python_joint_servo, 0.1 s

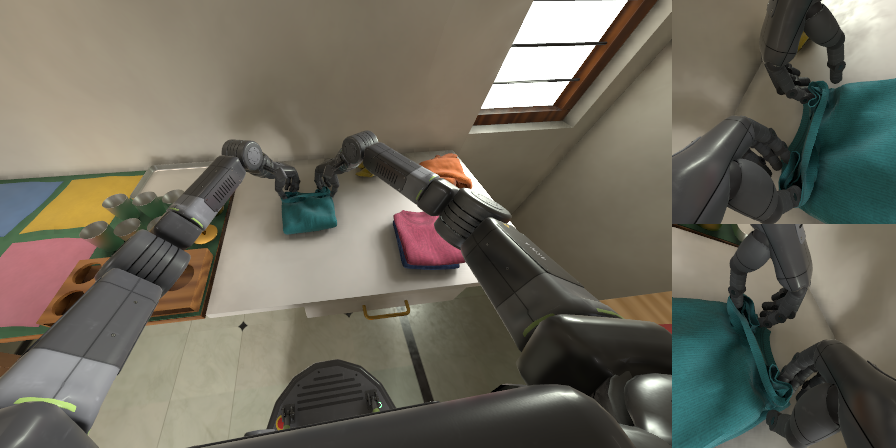R joints 71 16 -65 55 68 -57 -10, 653 -65 869, -1 -1 -100, 74 67 -1, 26, tips 15 27 124, 21 69 126, 4 67 125, -12 64 121, -28 69 109. L joints 66 12 -51 53 59 -62 -16, 657 63 869, -1 1 -100, -73 68 1, 26, tips 15 -27 124, 22 -68 125, 4 -68 125, -13 -64 122, -28 -69 110. Torso joints 291. Base. Head -8 48. Camera 92 -11 1377, 63 -9 -77, -14 -99 1
right.servo_j([1.239, 0.285, -1.136, 0.964, 1.194, -0.990, -0.173])
right.gripper.move(0.026)
right.move_thumb(0.015, 0.027, 0.124)
right.move_index(0.021, 0.069, 0.126)
right.move_middle(0.004, 0.067, 0.125)
right.move_ring(-0.012, 0.064, 0.121)
right.move_little(-0.028, 0.069, 0.109)
left.servo_j([1.157, 0.210, -0.891, 0.918, 1.030, -1.084, -0.276])
left.gripper.move(0.026)
left.move_thumb(0.015, -0.027, 0.124)
left.move_index(0.022, -0.068, 0.125)
left.move_middle(0.004, -0.068, 0.125)
left.move_ring(-0.013, -0.064, 0.122)
left.move_little(-0.028, -0.069, 0.110)
torso.move(0.291)
base.move(0.000, 0.000, 0.000)
head.move(-0.140, 0.837)

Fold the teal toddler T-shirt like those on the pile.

right.servo_j([1.217, 0.313, -1.134, 1.019, 1.162, -0.951, -0.118])
right.gripper.move(0.029)
right.move_thumb(0.015, 0.025, 0.125)
right.move_middle(0.004, 0.069, 0.126)
right.move_ring(-0.012, 0.069, 0.122)
right.move_little(-0.028, 0.070, 0.109)
left.servo_j([1.138, 0.241, -0.910, 0.969, 1.029, -1.034, -0.228])
left.gripper.move(0.030)
left.move_thumb(0.015, -0.024, 0.124)
left.move_index(0.020, -0.070, 0.125)
left.move_middle(0.004, -0.069, 0.125)
left.move_ring(-0.012, -0.069, 0.122)
left.move_little(-0.027, -0.071, 0.109)
torso.move(0.293)
